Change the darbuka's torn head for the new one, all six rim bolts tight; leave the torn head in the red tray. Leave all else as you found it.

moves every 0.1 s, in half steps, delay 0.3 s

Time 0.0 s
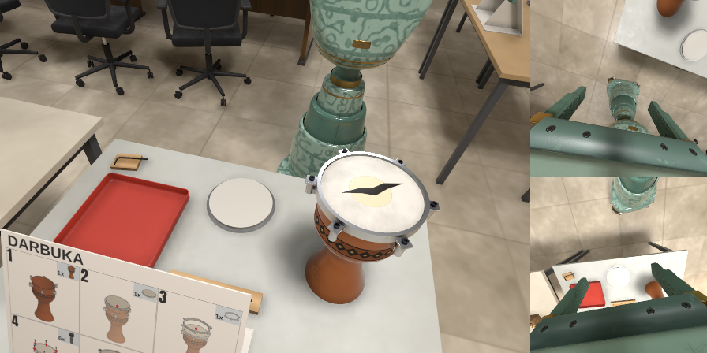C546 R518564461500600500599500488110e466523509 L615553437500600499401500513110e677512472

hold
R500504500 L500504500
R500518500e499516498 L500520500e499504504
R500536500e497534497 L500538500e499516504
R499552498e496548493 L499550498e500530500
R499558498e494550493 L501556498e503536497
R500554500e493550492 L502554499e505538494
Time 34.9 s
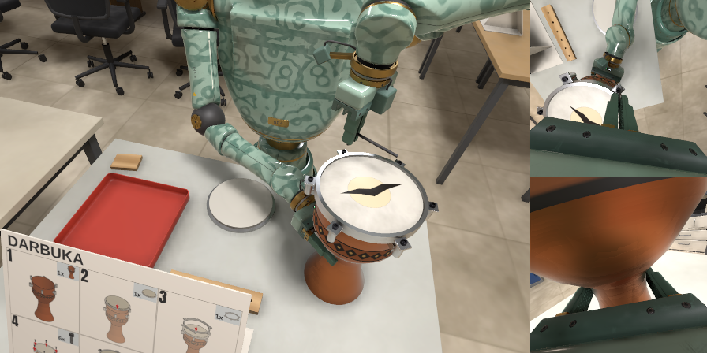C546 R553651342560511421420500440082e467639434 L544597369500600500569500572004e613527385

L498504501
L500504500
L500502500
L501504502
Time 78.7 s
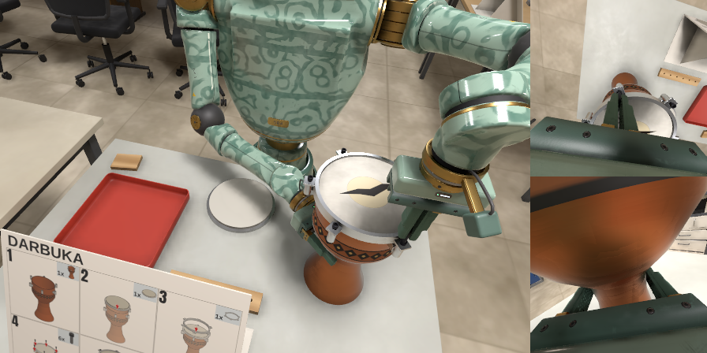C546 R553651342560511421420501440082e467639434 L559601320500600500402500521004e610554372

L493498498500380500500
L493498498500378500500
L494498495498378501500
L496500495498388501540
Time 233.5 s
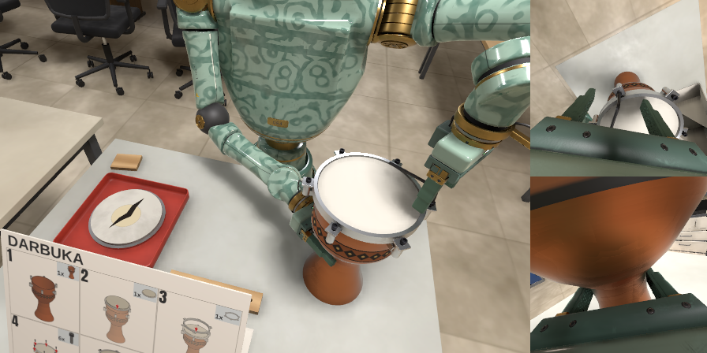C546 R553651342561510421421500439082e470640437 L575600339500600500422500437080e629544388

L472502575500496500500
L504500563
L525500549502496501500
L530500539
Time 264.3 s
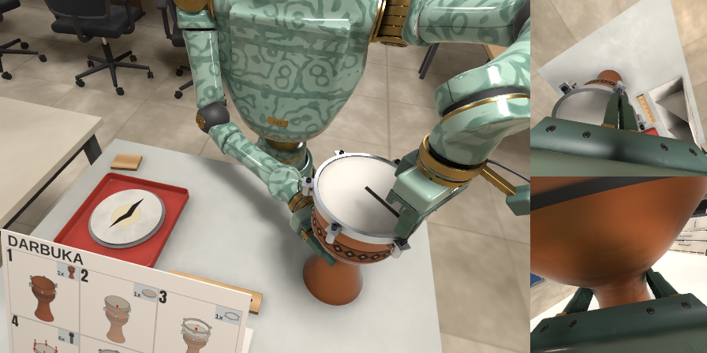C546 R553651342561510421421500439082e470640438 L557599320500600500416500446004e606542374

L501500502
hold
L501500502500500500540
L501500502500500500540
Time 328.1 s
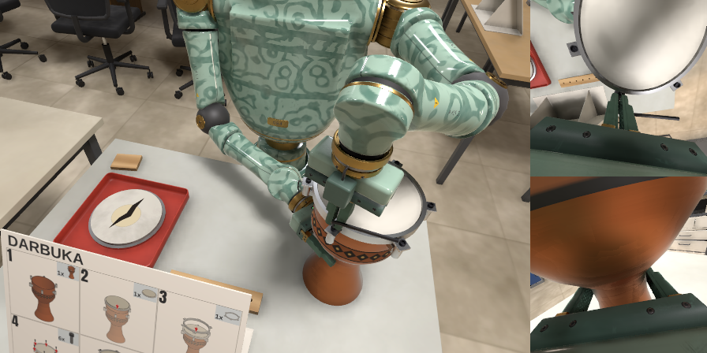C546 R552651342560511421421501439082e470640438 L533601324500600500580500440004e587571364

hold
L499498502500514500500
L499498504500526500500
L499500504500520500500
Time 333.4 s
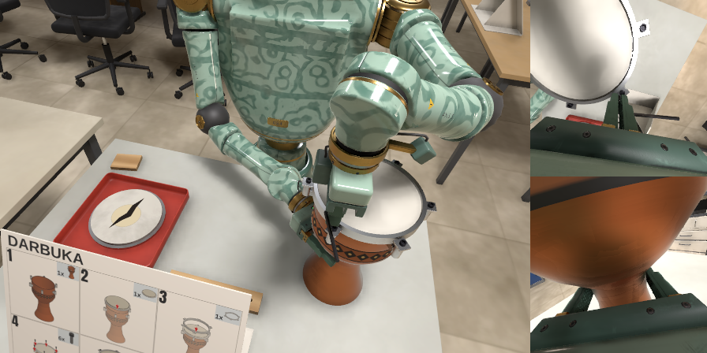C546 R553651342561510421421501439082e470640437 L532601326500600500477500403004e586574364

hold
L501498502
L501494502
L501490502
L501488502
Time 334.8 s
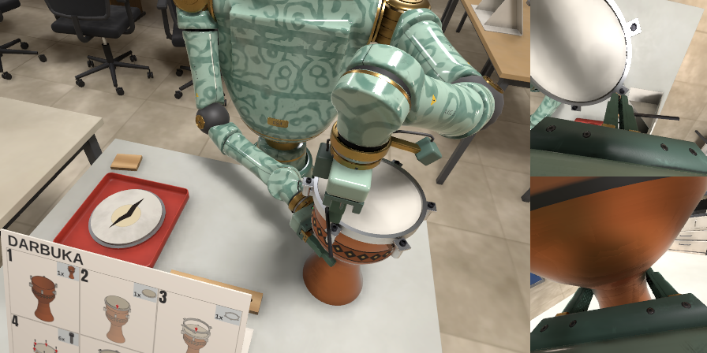C546 R553651342561510421421500439082e470640437 L532599326500600500471500404004e586572364

L500500492500382500500
L503500491498380501500
L504498493498380499500
L507498494500382500500
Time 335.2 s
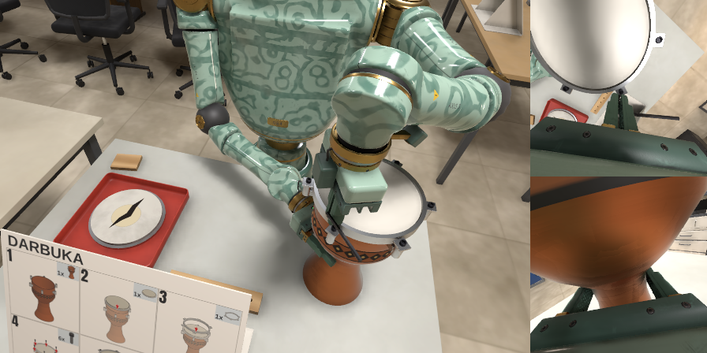C546 R553651342561510421421500439082e470640437 L531599325500600500524500403004e587567364

L505498496500382500500
L508500498500382500500
L506498500499390498500
L504498501500430500500
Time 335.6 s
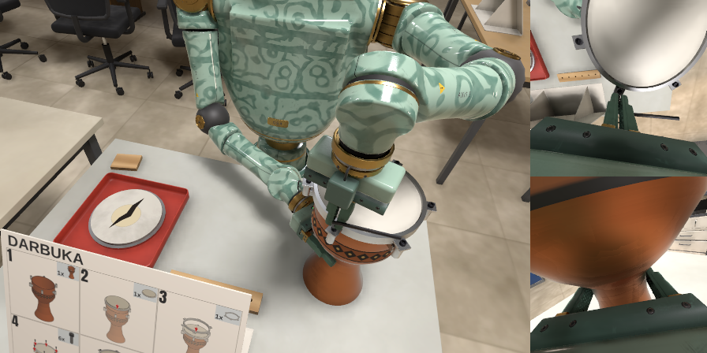C546 R553651342561510421421500439082e470640437 L532599323500600500589500455004e588561365

L502498501500472500500
hold
hold
L499500502
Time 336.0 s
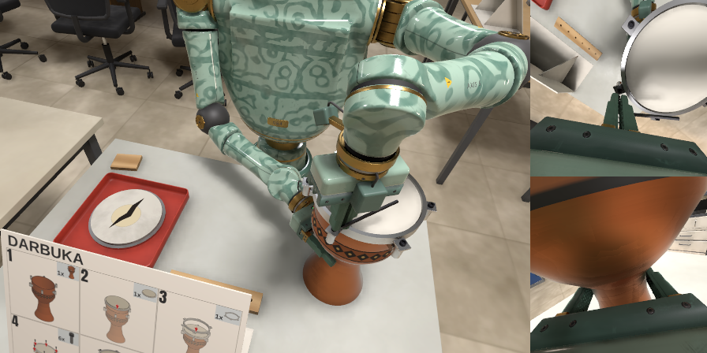C546 R553651342561510421421500439082e470640437 L533599322500600500597500526004e590555366

L501502504
L501504504
L501504502
L500506500
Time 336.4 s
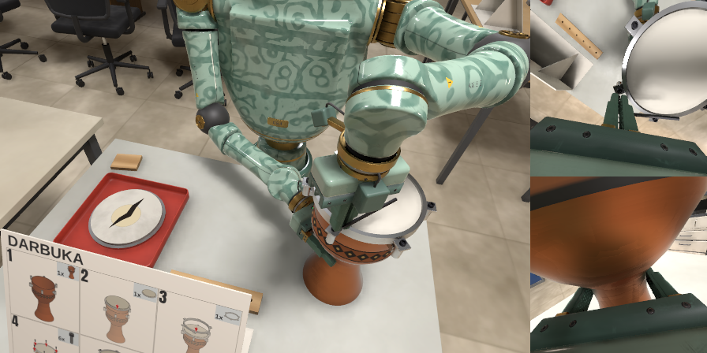C546 R553651342561510421421500439082e470640437 L533600322500600501596500528004e590555366

L500504500
L501502502
hold
hold
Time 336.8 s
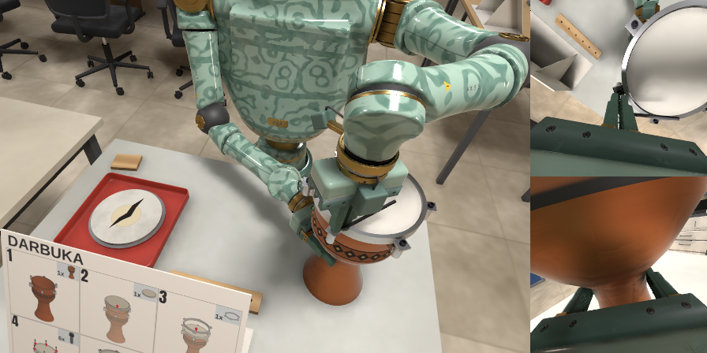C546 R553651342561510421421500439082e470640437 L533601322500600501596500528004e590556366

hold
L499498502500514500500
L499498502498526501500
L498500501498520501500
hold
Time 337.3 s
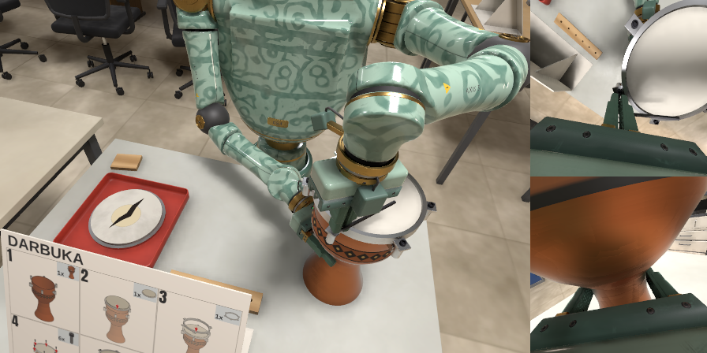C546 R553651342561510421421500439082e470640437 L533601322500600501597500524004e590557366

hold
hold
L499498502500514500500
L499498502500524500500
L499498502500520500500
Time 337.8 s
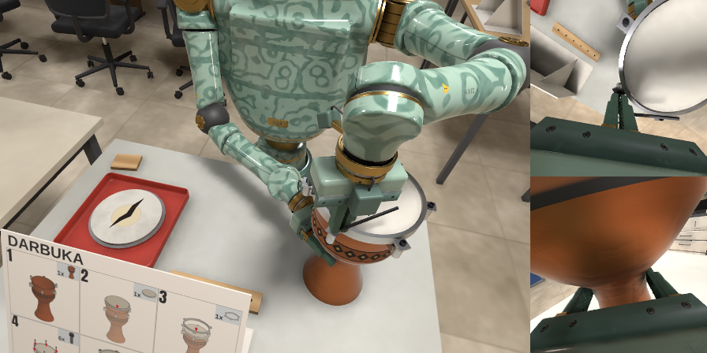C546 R553651342561510421421500439082e470640437 L533601322500600500599500516004e590557366

hold
hold
hold
L500500500500514500500
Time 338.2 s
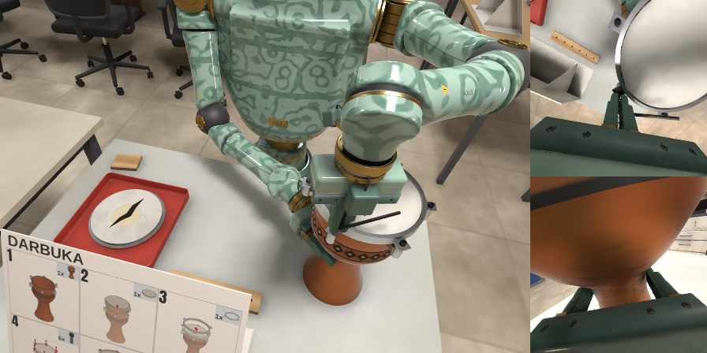C546 R553651342561510421421500439082e470640437 L533601322500600500600500504004e590558366

L498500501500524500500
L499498502500520500500
L501498502
hold
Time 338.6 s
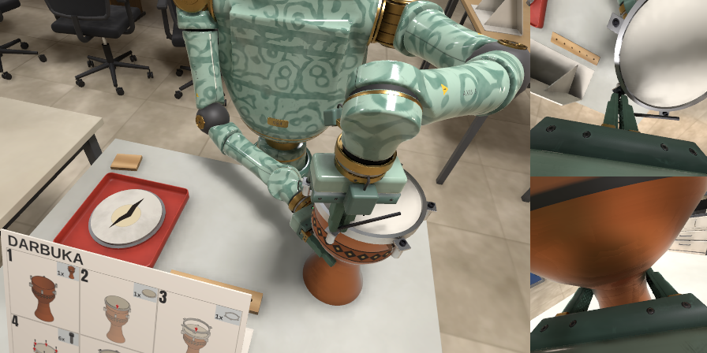C546 R553651342561510421421500439082e470640437 L533601322500600500600500497004e590559365

hold
L499498502500512500500
L499498502500524500500
L498498501499520498500
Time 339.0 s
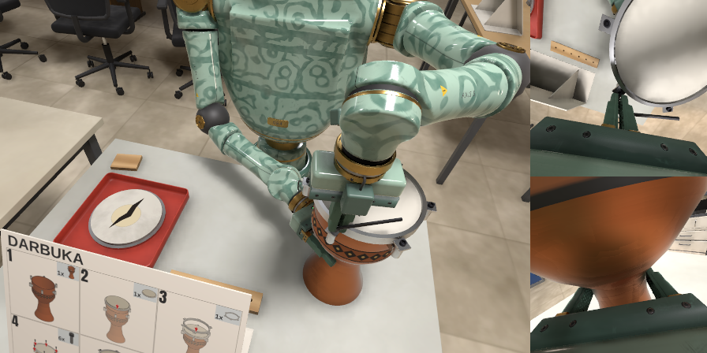C546 R553651342561510421421500439082e470640437 L533601322500600500600500491004e590559365

hold
hold
hold
L499498502501514502500
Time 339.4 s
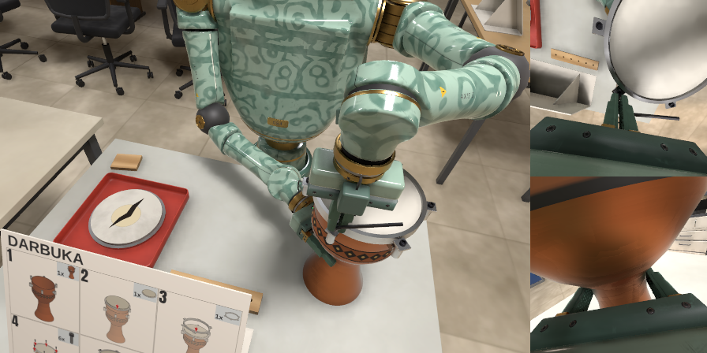C546 R553651342561510421421500439082e470640437 L533601322500600500598500480004e589560365

L497498503501526502500
L499500502500520500500
hold
hold
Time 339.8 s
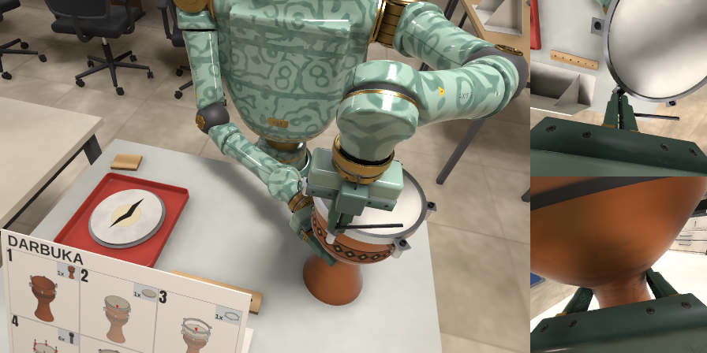C546 R553651342561510421421500439082e470640437 L532601322500600500597500476004e589560365

hold
L499498502500514500500
L497498503500524500500
L499498502500520500500
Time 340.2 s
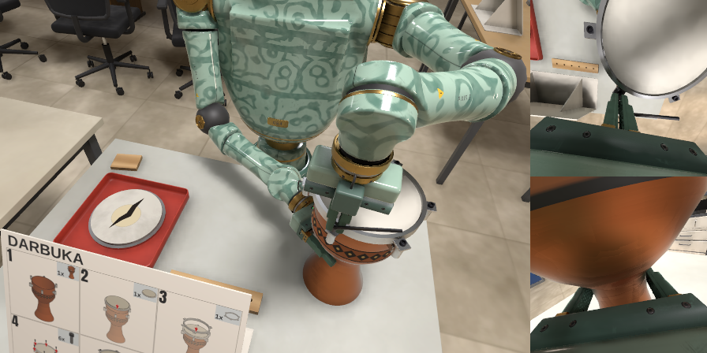C546 R553651342561510421421500439082e470640437 L532601323500600500595500468004e589561365

hold
hold
hold
L499498502500514500500
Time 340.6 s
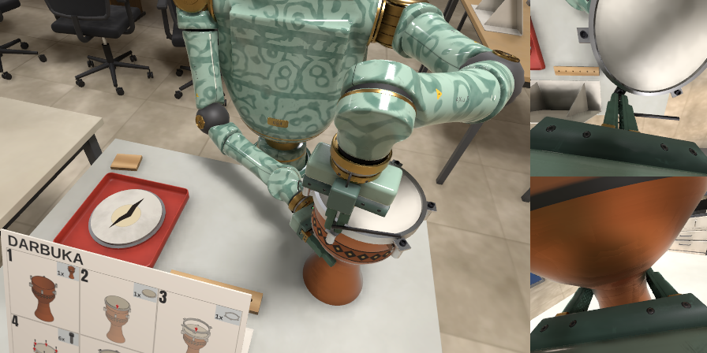C546 R553651342561510421421500439082e470640437 L532601323500600500590500456004e589562365

L499498502500524500500
L499500502500520500500
hold
hold
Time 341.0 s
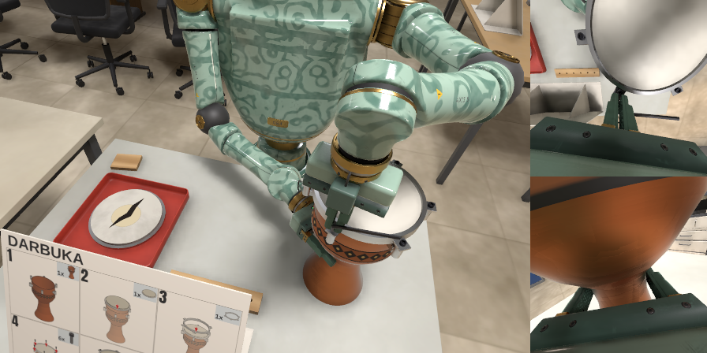C546 R553651342561510421421500439082e470640437 L532601323500600500587500451004e589562365

hold
L499498502500514500500
L499498502500524500500
L499498502500520500500
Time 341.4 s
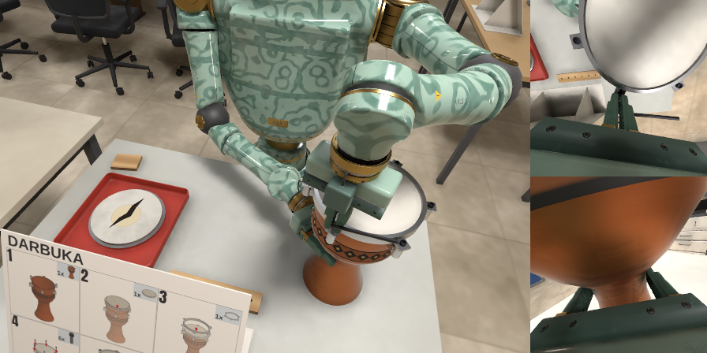C546 R553651342561510421421500439082e470640437 L532602323500600500584500446004e588563365

hold
hold
L499498502500512500500
L499498502500524500500
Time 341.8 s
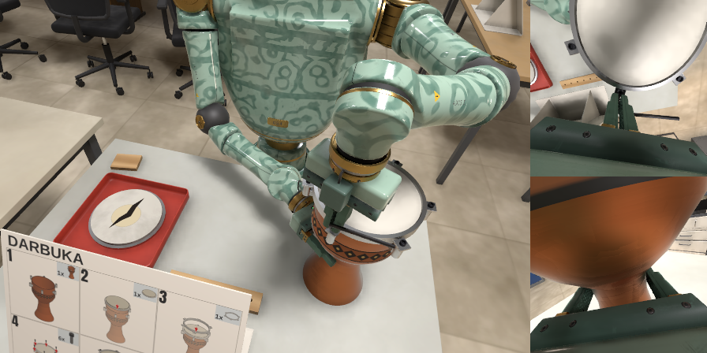C546 R553651342561510421421500439082e470640437 L531601323500600500577500436004e588564365

L499498502500520500500
hold
hold
L501500502500514500500
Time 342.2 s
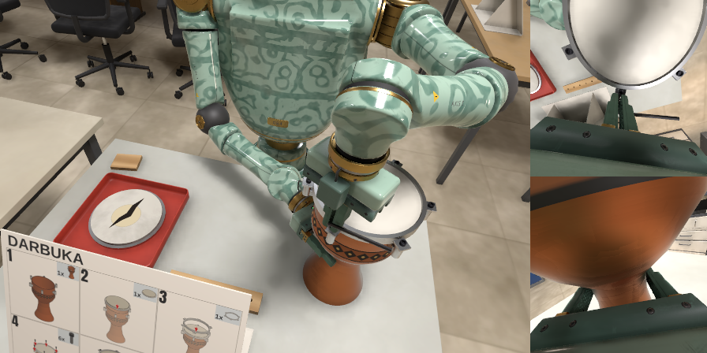C546 R553651342561510421421500439082e470640437 L531601323500600500570500428004e588565365

L501500502500526500500
L499498502500520500500
hold
L501498502
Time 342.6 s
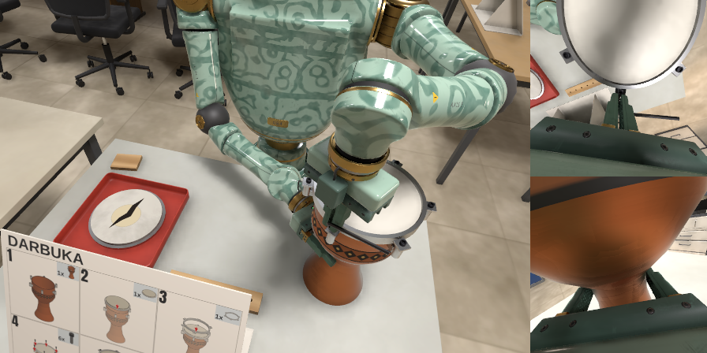C546 R553651342561510421421500439082e470640437 L531601323500600500564500423004e588565365

hold
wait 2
L499498502498514501500
L499498504498526501500
L499500504500520500500
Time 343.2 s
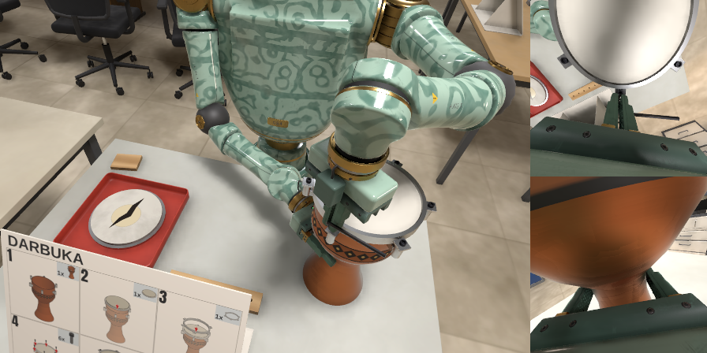C546 R553651342561510421421500439082e470640437 L531601323500600500559500419004e587566365

hold
L500498500
hold
R501498502500500500528 L501494502
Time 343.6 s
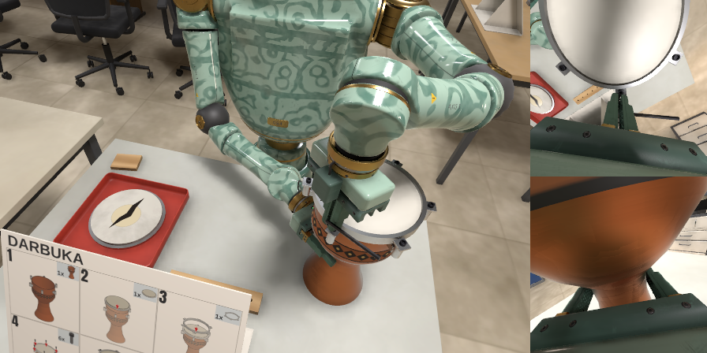C546 R553651342561510421421500439082e470640437 L531601324500600500549500413004e587567365

L497474505
R497498505 L495452510500498500500
R484496522 L483446526501482504500
R466492546 L471458542504464507500
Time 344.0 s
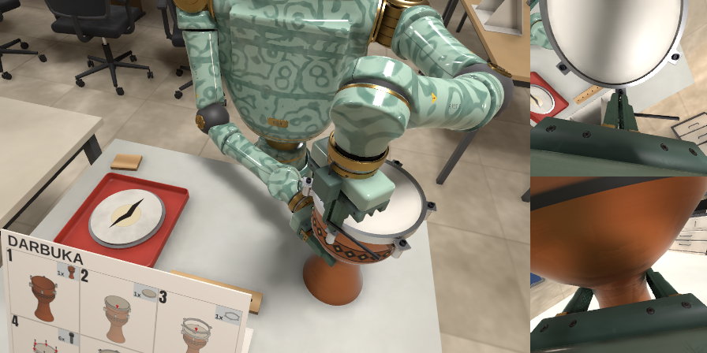C546 R553651342561511421421500439082e470640437 L531601324500600500549500413004e587567364

R439486568503498497500 L467474543507444510500
R418478581510496493500 L471486536510430514500
R404464577526490482500 L474494531513422515500
R398452564541486471500 L474494533514422512500
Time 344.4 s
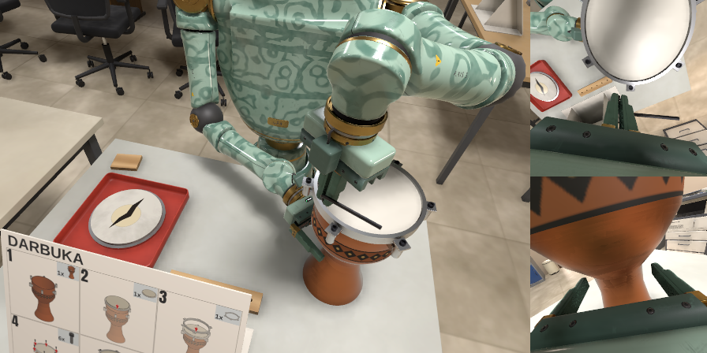C546 R548649348561511421421501439110e465642440 L527591330497600501563503423004e587559365

R392440543552484466500 L474496533516422512500
R390432529557484466500e338398461 L476498530520424511500
R389426521560484470500e346370461 L476498530522424512500
R395428519558486472500e362348466 L478498530522428510500
